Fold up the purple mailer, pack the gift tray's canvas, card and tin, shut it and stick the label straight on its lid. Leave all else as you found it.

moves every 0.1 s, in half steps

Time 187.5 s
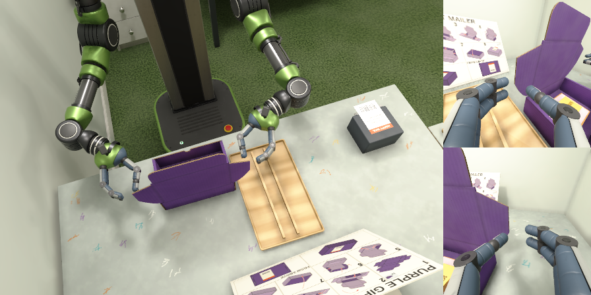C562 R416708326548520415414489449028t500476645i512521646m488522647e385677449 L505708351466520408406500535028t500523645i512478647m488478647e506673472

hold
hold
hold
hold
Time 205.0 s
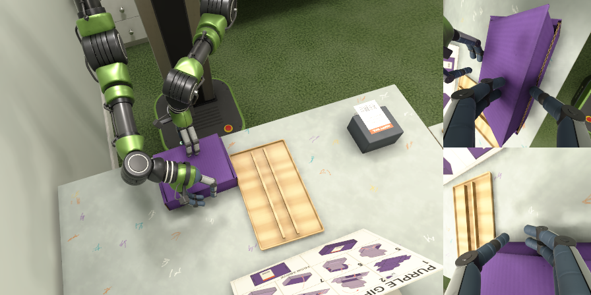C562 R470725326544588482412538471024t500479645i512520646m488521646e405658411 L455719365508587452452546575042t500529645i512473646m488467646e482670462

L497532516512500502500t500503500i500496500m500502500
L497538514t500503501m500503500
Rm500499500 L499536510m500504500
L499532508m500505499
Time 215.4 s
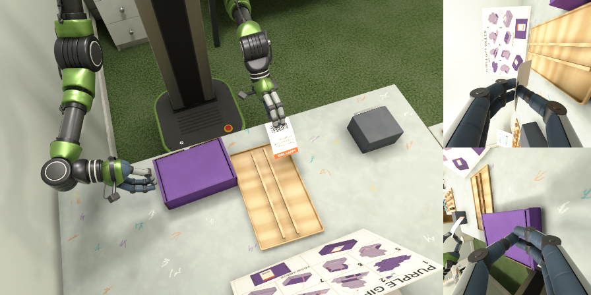C562 R431712333563577503426562475000t500494645i512503646m488503646e386660411 L522707376531527409492596526000t500506644i512494646m488493646e492678508

L367506469497500501500
L366504466
L366504466
L366506466
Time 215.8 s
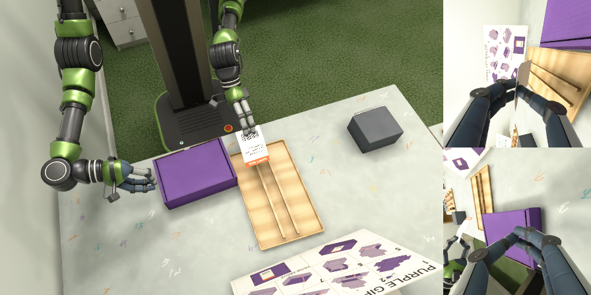C562 R431712333563577503426562475000t500494645i512503646m488503646e386660411 L500708371532526409491597525000t500506644i512494646m488493646e494679504

L367506469500500500500
L367506469
L367504469
L366504466
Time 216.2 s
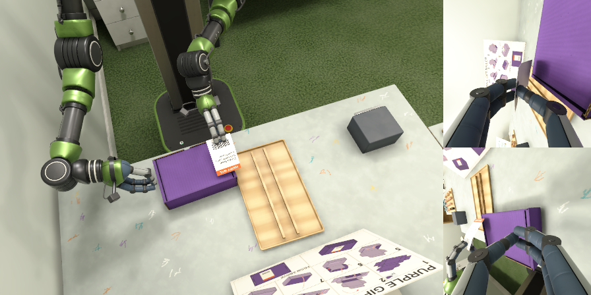C562 R431712333563577503426562475000t500494645i512503646m488503646e386660411 L478709365532526409492597524000t500506644i512494646m488493646e491678494

L366504466
L366504466
L390504475
R501498503 L431502486
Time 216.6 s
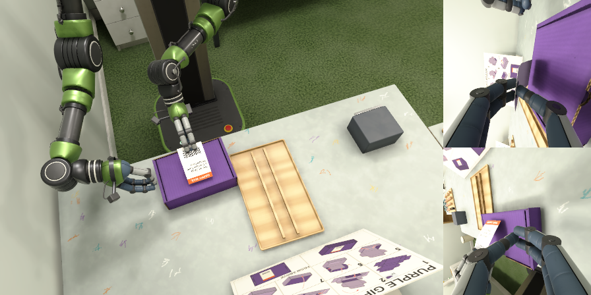C562 R431712333563577503426562475000t500494645i512503646m488503646e386660411 L457710359532526409492597524000t500506644i512494646m488493646e483676483

L470500496t500488495i500513494m500513494
hold
hold
hold
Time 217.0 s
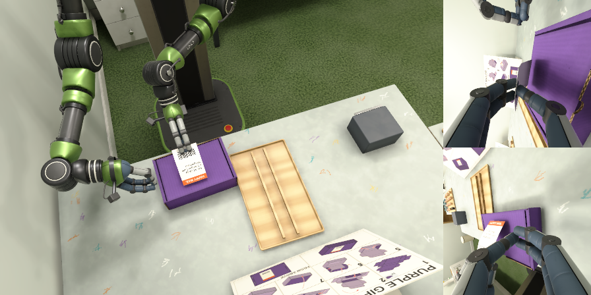C562 R431712333563577503426562475000t500494645i512503646m488503646e386660411 L455710359532526409491597525000t500506644i512494646m488493646e482676481

hold
hold
R519502507502496501500 L491500497
R537506511504494499500 L481504493500498500500
R552510516506492500500 L481518493502498501500
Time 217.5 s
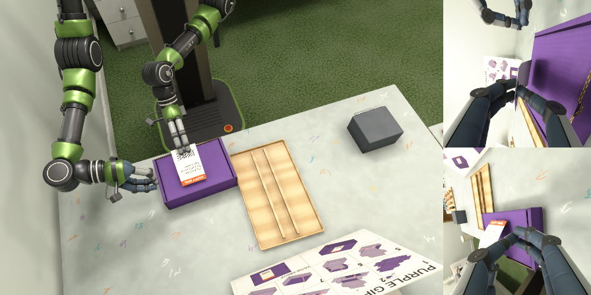C562 R433713333563577505426562474000t500494645i512503646m488503646e387659410 L453710358532526409491597525000t500506644i512494646m488493646e481675480

R556510515508494501500 L490534499504498501500
R557510518508494501500 L496540505513500505500
R557510518508494501500 L498540512522500510500
R557510518507492498500 L498536512533500514500
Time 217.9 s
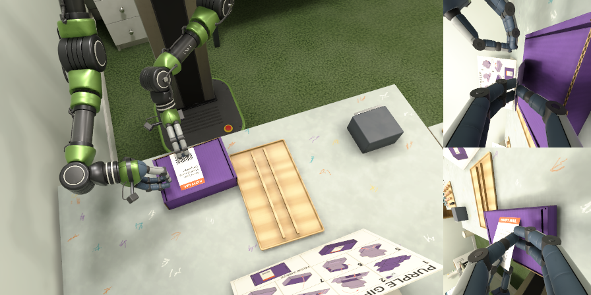C562 R442715336563577511427563475000t500494645i512503646m488503646e391658408 L452716358532532411489595530000t500506644i512494646m488493646e480675477

R560512517507492498500 L499534510539500516500
R574524524 L498522506530500511500
R584538531 L499510504519500507500
R570546529
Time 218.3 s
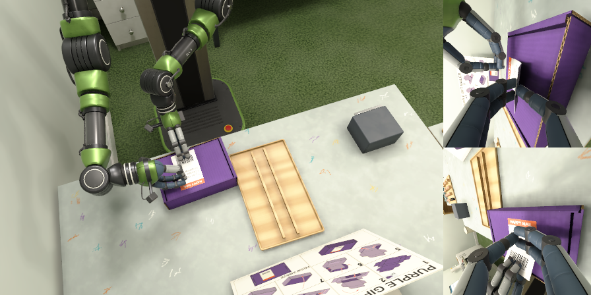C562 R453719339563576515428565474000t500494645i512503646m488503646e396655406 L451721360530549418483587546000t500506644i512494646m488493646e479673473

R544546520
R518532510
hold
hold
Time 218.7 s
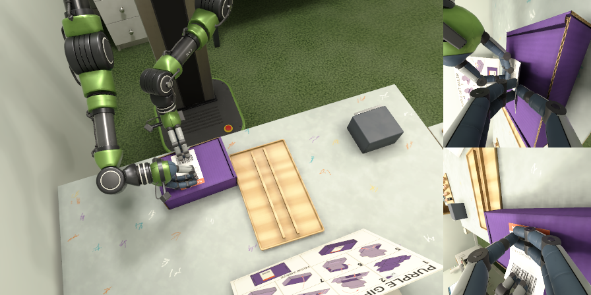C562 R459724341563576515428565474000t500493645i512502646m488500645e399652403 L451721360530550419483586547000t500506644i512494646m488493646e478673473

hold
hold
R501506504 L503492497504500501500t500491496i500510496m500510495
L505486493508500503500t500497499i500503499m500504499
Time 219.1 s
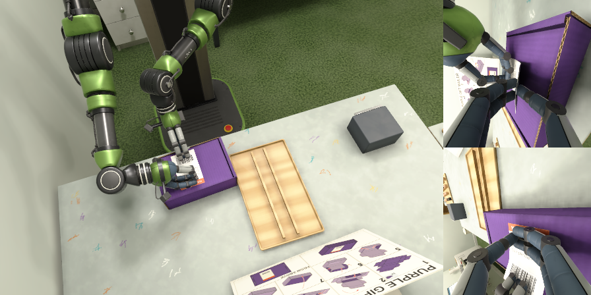C562 R459724341563576515428564474000t500493645i512501646m488500645e399652403 L451721360529551419483586548000t500506644i512494646m488493646e478673473

L506482489516500508500t500501500i500499500m500499500
Rt500502499m500502500 L506484487524500510500t500502500i500498500m500498500
L506488487532500511500t500504500i500497500m500497500
L506492489534500512500t500505500i500496500m500496500
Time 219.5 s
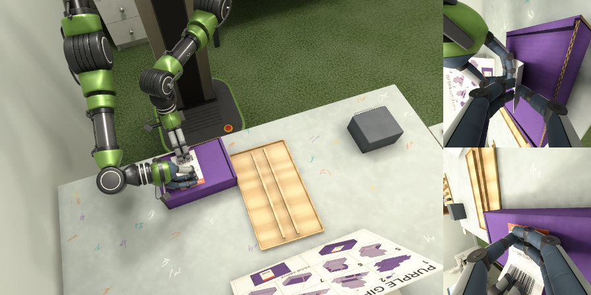C562 R459724341563576515428564474000t500492645i512501645m488499645e399651402 L452719358527561425479579557000t500508645i512492646m488491646e478671468

Rm500503501 L504498495534500512500t500515500i500488500m500488500
L502502501530500511500t500524500i500482500m500482500
L500502506523500508500t500525499i500484500
L499502510515500505500t500520499
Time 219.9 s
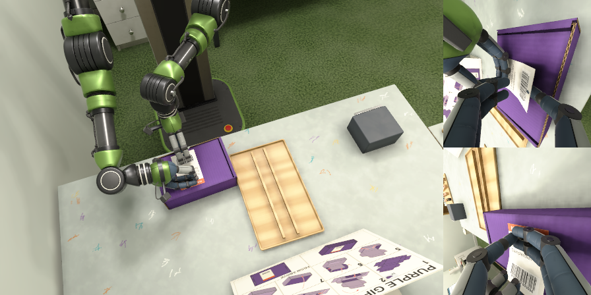C562 R459724340563576515428564474000t500492645i512500645m488499645e399652402 L452719357523574437475567570034t500528645i512477647m488477647e477668460

L497502514t500511499
L496498518t500502501m500498500
R501504509t500502499 Lt500496501i500499500
Lt500494501
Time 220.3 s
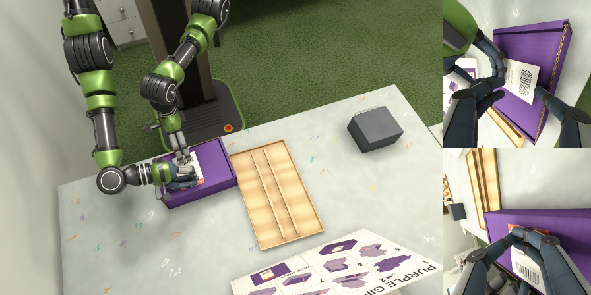C562 R459724340563576515428564474000t500492645i512500645m488500645e399652402 L452719359522577440474564572046t500536645i512472647m488472647e477668460

Rm500503501 Lt500494501
hold
hold
hold
Lt500499500
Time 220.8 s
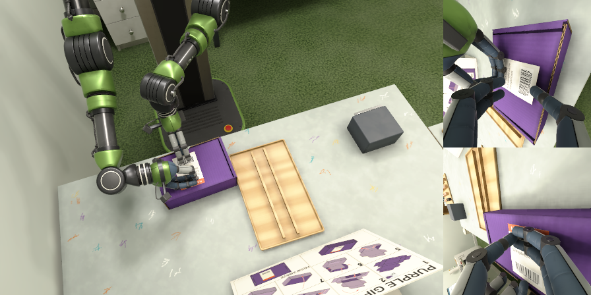C562 R459724340563576515428564474000t500492645i512500645m488500645e399652403 L452719359522577440474564572040t500530646i512472647m488472647e477668460

hold
hold
Rm500504501
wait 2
L493500525491500497500
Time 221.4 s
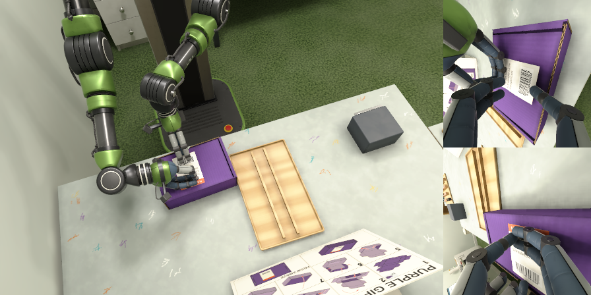C562 R459724340563576515428564474000t500492645i512500645m488500645e399652403 L452719359522577440474564572040t500529646i512472647m488472647e477668460

L485504548477500492500
L480516563457500485500
R499504510 L481526561440500479500
R494504523 L489544545430500476500t500502500
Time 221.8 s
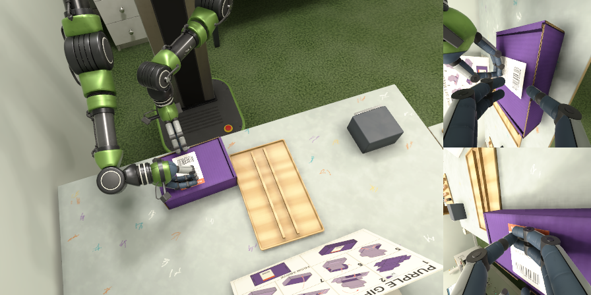C562 R459724341563576515428564474000t500492645i512501645m488500645e399652403 L449721368528558423480582554033t500522644i512472647m488472647e479673474

R489506538 L493554527429500473500t500506501
R484506552 L497548514448502480500t500512502
R481506555 Lt500519505
R481506555 L501524503491502497500t500526507
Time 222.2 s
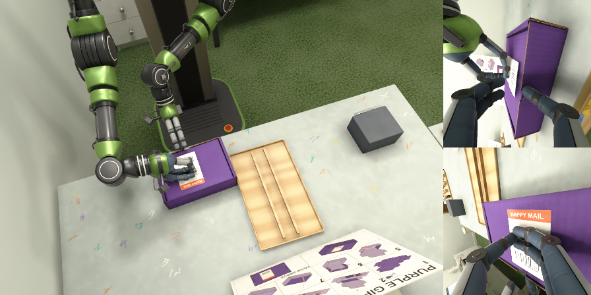C562 R457724348563576515428564474000t500492645i512502646m488500644e397660412 L448727370533531411489595530035t500525644i512472647m488472647e481676483

R481506555 Lt500520505
R480504559t500501499 Lt500502500
R480504559 Lt500496499
R487502544 Lt500494499
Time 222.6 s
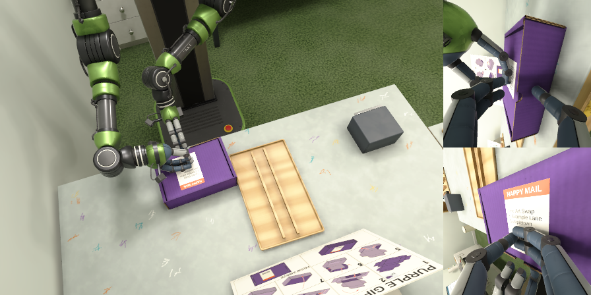C562 R453725356563576515428564474000t500492644i512501645m488501645e394668424 L448727370532531411489595529043t500532646i512472647m488472647e481676483

R493502525
R498502512
hold
Rt500502500
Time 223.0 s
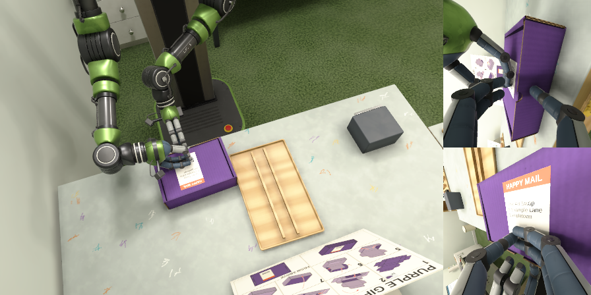C562 R453725357563576515428564474000t500492644i512501645m488501645e394669426 L448727370532531411489595529040t500530645i512472647m488472647e481676483

hold
R490484499499500502500t500499500i500503500m500505501 L500480506500500500500t500509500i500491500m500491500
R472452490497502501500t500490501i500512501m500514502 L496446518502500501500t500512500i500490500m500490500
R446426473495504502500t500481501i500521501m500520502 L502416524504500501500
R419420459492506504500t500479501i500524501m500524501 L517400523506500502500t500504500
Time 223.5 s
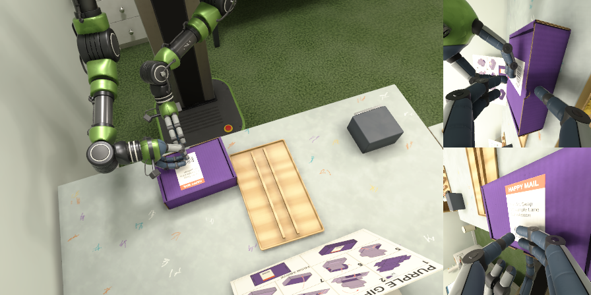C562 R449719355562577514427564474009t500484645i512510646m488511646e392670427 L448721371532532411489595530058t500539646i512464647m488464647e482677485

R403428449490506505500 L547408518508500503500
R393436444490506505500t500493500 L579432517509500503500t500499500
R391440441490506505500m500504500 L602452518509500503500
R389440440490506505500 L614464520508500503500
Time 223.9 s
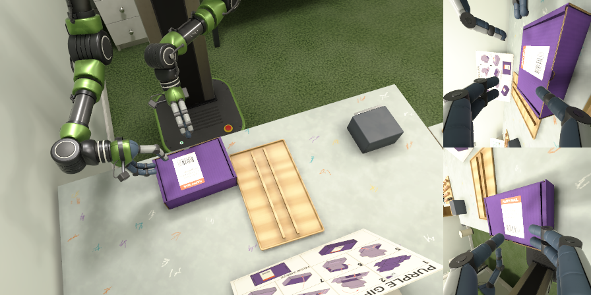C562 R432708346561579507425560473041t500470646i512528647m488528647e387668424 L458709374531537413487593535060t500540646i512463647m488462647e487678491

R409450451492504506500t500501500 L617468524508498503500
R442468471 L617468524508498503500
L595474520
L561484513
